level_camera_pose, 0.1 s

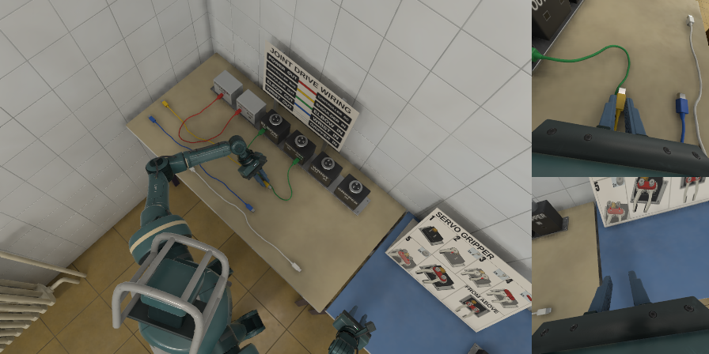R 358 1332 15, 48 71 51, 73 0 -69, 30. L 41 1442 525, 52 73 -44, -65 0 -76, 15. Base. Camera 2262, 3 93 35, 100 -3 0
R590833254548571551573500431030 L510860381552573456435500424015 B500500500

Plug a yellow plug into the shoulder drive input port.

R589833254 L509859382552573456435500424000
